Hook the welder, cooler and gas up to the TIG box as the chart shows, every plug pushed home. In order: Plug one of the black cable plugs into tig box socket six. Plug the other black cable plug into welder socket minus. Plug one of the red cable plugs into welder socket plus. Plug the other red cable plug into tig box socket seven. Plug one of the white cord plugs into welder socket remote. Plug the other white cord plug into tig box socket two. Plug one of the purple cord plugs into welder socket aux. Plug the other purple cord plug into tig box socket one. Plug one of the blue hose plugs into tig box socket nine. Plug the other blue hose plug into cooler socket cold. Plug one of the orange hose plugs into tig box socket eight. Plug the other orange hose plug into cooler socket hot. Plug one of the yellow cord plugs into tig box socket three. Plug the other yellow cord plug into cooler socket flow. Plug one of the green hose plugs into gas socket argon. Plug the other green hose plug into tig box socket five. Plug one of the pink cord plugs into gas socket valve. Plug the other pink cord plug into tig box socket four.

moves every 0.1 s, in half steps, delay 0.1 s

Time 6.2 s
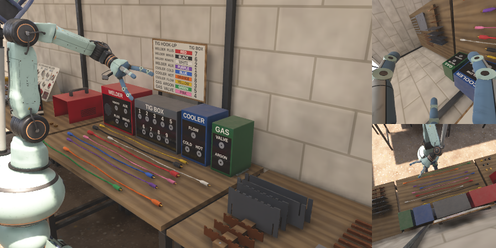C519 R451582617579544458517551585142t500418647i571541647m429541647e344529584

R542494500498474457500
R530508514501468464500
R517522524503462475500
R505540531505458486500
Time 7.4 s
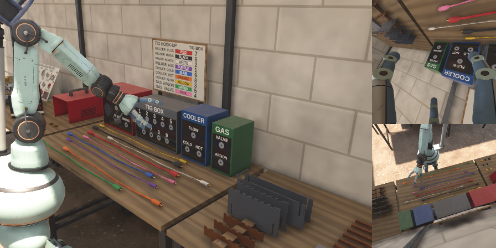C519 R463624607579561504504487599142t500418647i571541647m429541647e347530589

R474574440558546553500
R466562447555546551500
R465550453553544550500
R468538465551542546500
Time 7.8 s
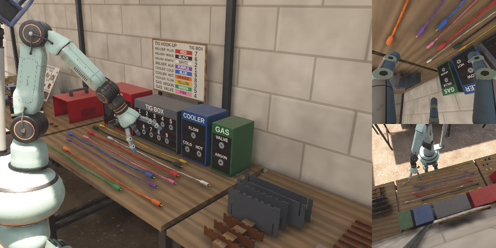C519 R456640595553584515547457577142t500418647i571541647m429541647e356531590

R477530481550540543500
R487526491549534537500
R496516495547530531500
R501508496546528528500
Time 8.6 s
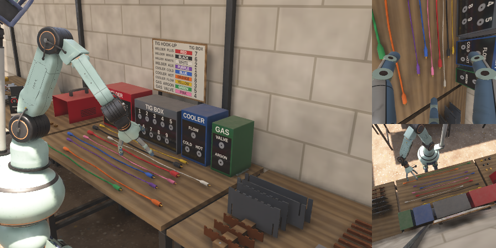C519 R452647590528578556591459511142t500418647i571541647m429541647e377536580

R505492493520510509500
R503494495515508506500
R502498497509506504500
hold
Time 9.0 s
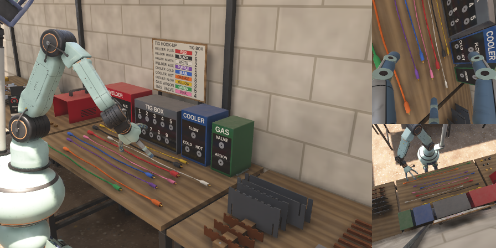C519 R453645589528571565593464499142t500418647i571541647m429541647e381538577

hold
R501502508500508500500t500502500i498499500m502499500
R505508518500518500500t500512500i490494500m510494500
R506512529500528497500i490494500m510494500
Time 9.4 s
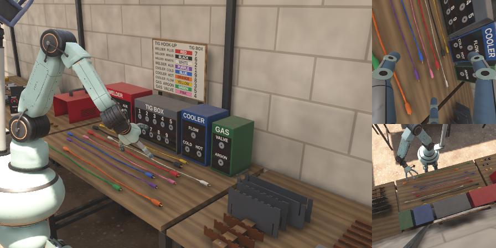C519 R453646590531570564593465494142t500419647i569540647m431540647e381538577

R509514536500536497500t500510500i491495500m509495500
R508516537500540500500t500507499i491495499m509495499
R508518537500540500500t500506500i491495500m509495500
R508516537501540498500t500505500i490495500m510495500
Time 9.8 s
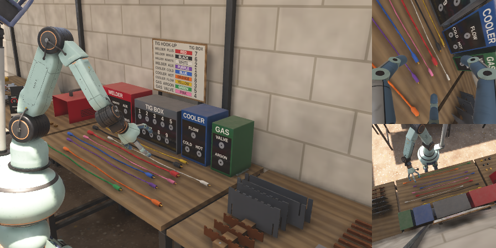C519 R456649597548570553588464468115t500433647i556533647m444533647e377536582

R509516536501540498500t500506500i490494500m510494500
R509516536500540497500t500507500i490494500m510494500
R510514534498538499500t500508500i490494500m510494500
R511512532500536500500t500508500i490494500m510494500
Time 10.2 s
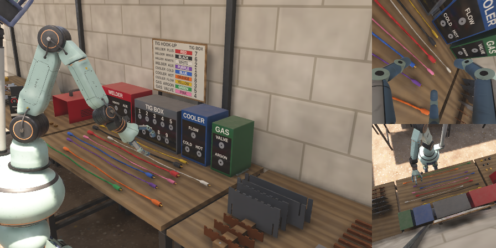C519 R458653605562569537574463444092t500441647i545526647m455526647e373536588

R509512529501534498500t500508500i490494500m510494500
R509512526500532497500t500508500i490494500m510494500
R509512526500532497500t500508500i489494500m511494500
R509510526500530497500t500512500i489494500m511494500
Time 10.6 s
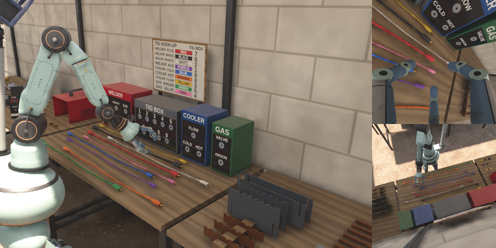C519 R460655612570568521558463427068t500451647i533519647m466519647e373536594

R510510524498530499500t500512500i495497500m505497500
R510512524500532500500t500512500i495497500m505497500
R509514526500532500500t500512500
R509514529500534497500t500502499i494497498m506497498
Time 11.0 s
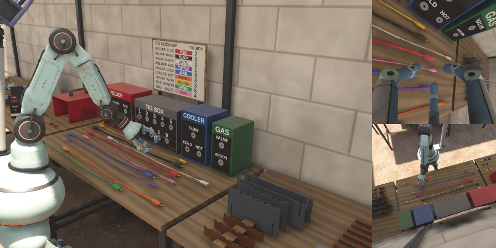C519 R462658618573568505540464416046t500465647i525515647m475515647e376538600

R511514532500538497500t500504500i499499500m501499500
R510514534498540499500t500503499i497498499m503498499
R510516534500542500500t500509498i493496497m507496497
R511516537500542500500t500501500i499500500m501500500
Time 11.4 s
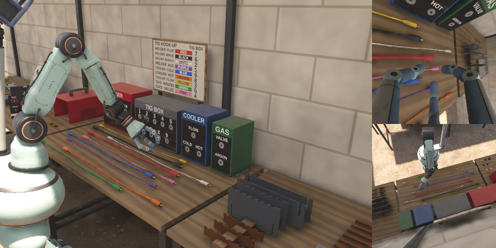C519 R464661625572567484515463408037t500471646i522513646m478513646e380543610

R512518538498542499500t500500501i503502501m497502501
R514520539500540497500
R518522544500540497500
R528532554500538500500
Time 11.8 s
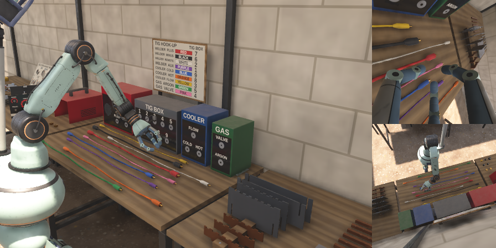C519 R467665634564567463485463408038t500472647i523513646m477513646e386552621

R539544562500532500500
R548552563500524500500
R549552559501514498500
R539542545501506498500
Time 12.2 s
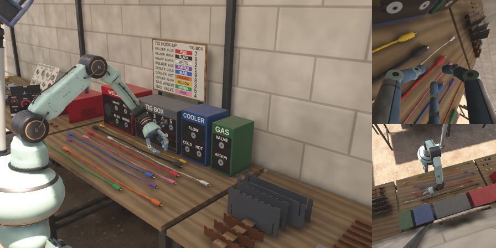C519 R476675647554567449466463414039t500472647i523514646m477514646e396569634

R528526527
R515512513
hold
hold
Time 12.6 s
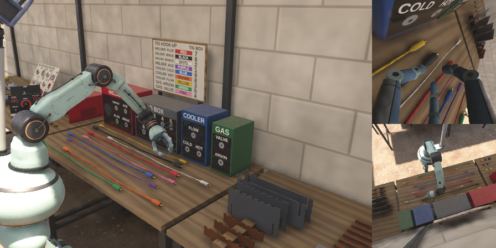C519 R480681652554567448464463414039t500472647i523514646m477514646e400580639

hold
hold
R514504490502494501500i501500500m499500500
R530510482504488505500
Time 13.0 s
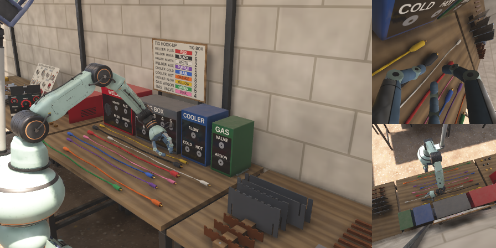C519 R481681652554567449465463414039t500472647i523514646m477514646e400580639

R540522474505484506500
R542532471505484506500
R533540477504488505500
R522542486503494502500
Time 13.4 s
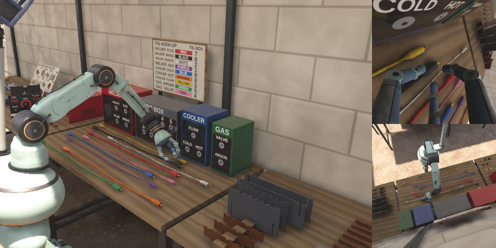C519 R489686646556571457476465410040t500472647i524514646m476514646e404581634

R512534494502496501500
R504524498
R500512500
hold
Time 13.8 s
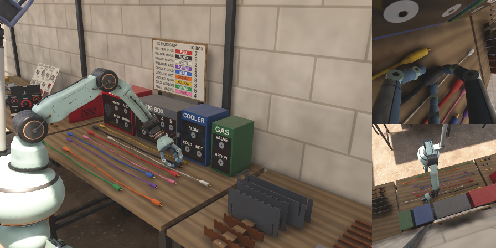C519 R492692645557572460479465409039t500473646i524514646m476514646e408585634

hold
Rt500498501
Rt500497501
hold
Rt500496501
hold
Rt500504501i495497500m505497500
R498508499t500502500i498499499m502499499
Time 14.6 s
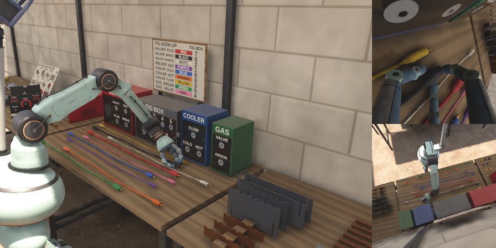C519 R492693645557572460478466408039t500473646i524514646m476514646e408585634

Rt500507498i491495497m509495497
R500508497t500513495i483490492m518490492
Rt500516493i478487488m522487488
R498506499m519488489
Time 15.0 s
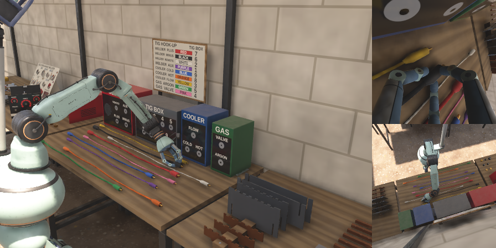C519 R492693645557572460478466409026t500480645i519510645m482511645e408585634

hold
Ri479489489m518488490
hold
R498498499
R497488500
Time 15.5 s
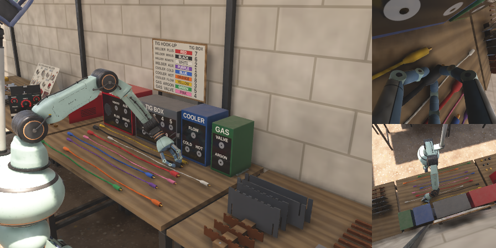C519 R492693645557571459478465409025t500480645i519510645m483511645e408586634

R494472505i482491490
R489456509t500512495i490495495m514489492
R486446510t500510496i498499499m511490494
R487446508t500511495i498498499m512489492
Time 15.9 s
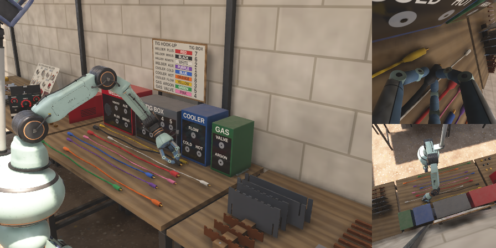C519 R490688646557572459479465409019t500480645i511507642m483511645e406581633

R492466504t500513494i496497498m514487491
Rt500515493i494496497m516485489
Rt500515492i493495496m517484488
hold
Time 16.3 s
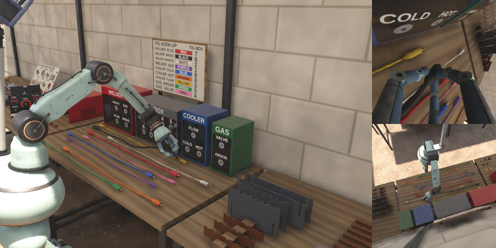C519 R489680647557572459479465409019t500480645i511507642m483511645e403576632

Rm516483488
hold
hold
R499474502t500523487i485490490m525478479
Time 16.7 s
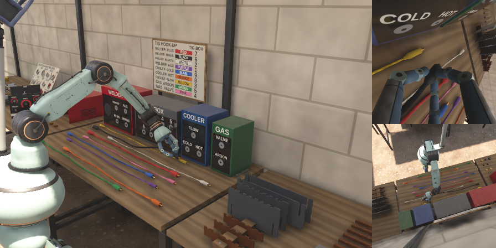C519 R489680647557572459479465409019t500480645i511506642m483511645e403576632

R496444502t500527483i480488486m529476474
R491412506t500528483m529475473
R482394512
R471388521500496500500
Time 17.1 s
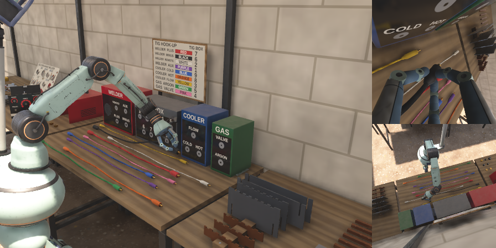C519 R488669648557572460479465409018t500480645i510506642m483510645e399569630

R460394528498492499500
R445414540498482496500t499528482i482489487m530475472
R430438551497470493500
R425472555496462492500t499528482i483489488m530474472
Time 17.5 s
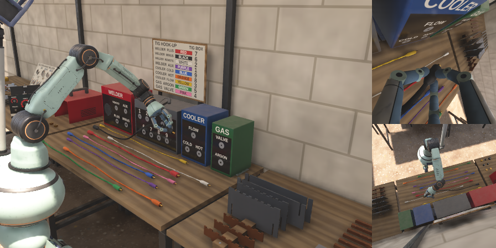C519 R479646654561570464485465407018t500481645i510506642m483510645e387556626

R426504553495456489500
R429524552496452488500
R431532552501452488500t499528482i484489489
R430536554501452488500
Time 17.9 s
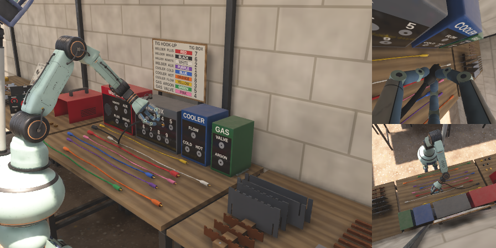C519 R463645667576563484512462408017t500481644i510506642m483510645e376548624

R430536551501452488500t499529482i485490489m530473471
R433538550502452490500
R431538552505452489500
R431540552507452490500t499528482i486490490m530472470
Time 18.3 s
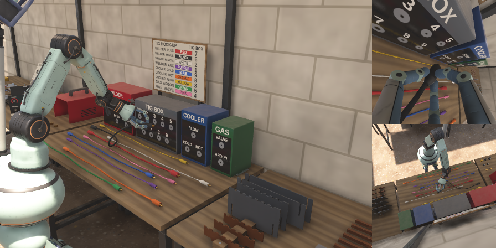C519 R447653679582556514541460418017t500481644i510506642m483510645e371547626

R430542554507450490500
R433544553507450490500
R434550556509450491500t499528483i487491491
R443560563510452493500
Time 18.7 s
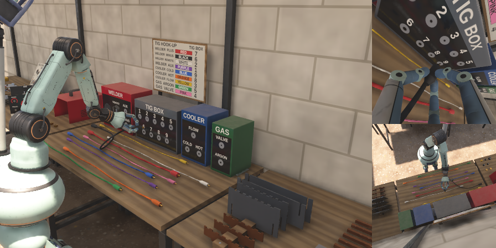C519 R432662691575548545565459436017t500481644i510506642m483510645e371551632

R460568570510456493500
R500566576508468496500t499528482i488492492m530471469
R535558576504480498500
R544538558
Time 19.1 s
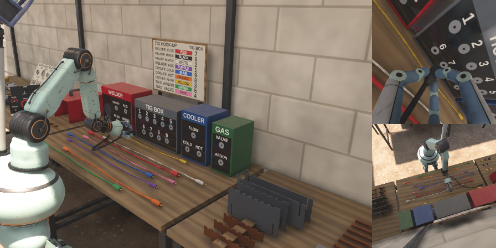C519 R423676707560541569579459455017t500481644i510506642m483510645e378565644

R538516537501498498500t499527482i489492493m529471469
R522502518t499527482
Rt499527483
Rt499527483i490493494m528471470
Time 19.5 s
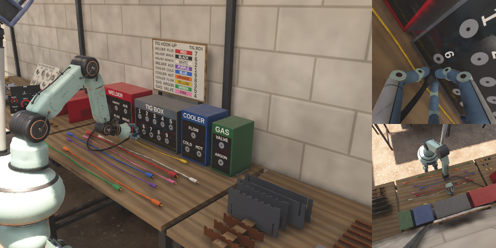C519 R430681716557540571581458459017t500481644i510506642m483510645e383573647

hold
Rt499527483i491493495m528470470
Rt499527483
Rt499527483
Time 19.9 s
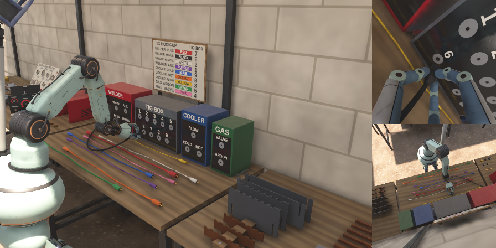C519 R431681716558540571581458458017t500481644i510506642m483510645e383573647

Rt499527483i492493495
Rt499527483
R499500509500502500500t498527483
R495500518500504500500t498527483
R495500521t498527484
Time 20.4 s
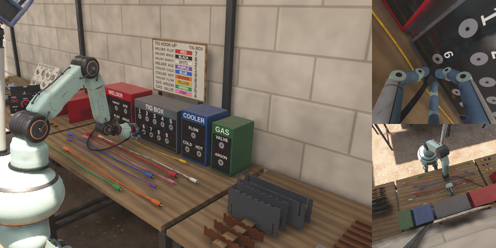C519 R431681717558540571580458458017t500481644i510506643m483510645e383573648

R499498522500502500500t498527483i493493496
R505500513t498527483
R505502506t498527483
R506502502t498527483i494494496m529471469
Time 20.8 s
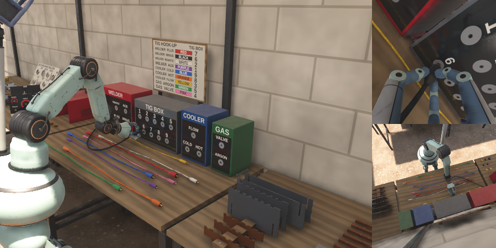C519 R431681721559540570580458456017t500481644i510505643m483510645e381574649

R505502503t498527483
R505500506t498527483
R509498509499502502500t498527483
R512498511t498527483i495494497m529471470
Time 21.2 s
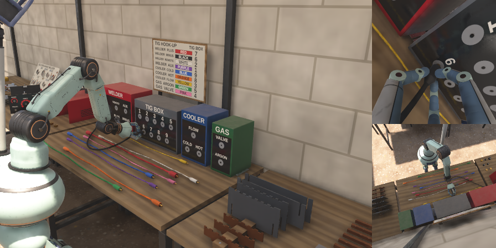C519 R432682722559540570580458457017t500481644i510505643m483510645e382575649

R515500513t498527483m529471469
R520502517t498527483m529472470
R521502519t498528483
R524502522t500527485i476488480m532483476
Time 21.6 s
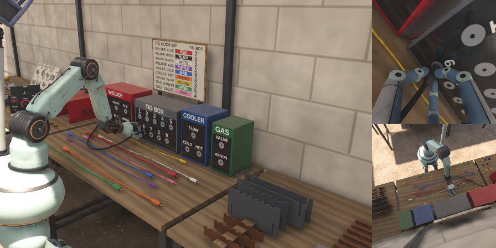C519 R433681723559541569580459456017t500479644i510504642m483508644e382575649

R524502522
R522504521
Ri478489483
hold
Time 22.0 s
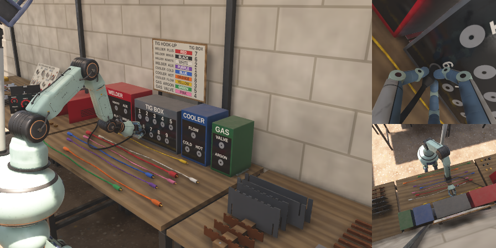C519 R435681724559541569580459456016t500480644i509503640m484510644e383575649

hold
hold
R507502507
R502500501t500520490i483492488m524486484
R500500500t500507497i494497496m509494496
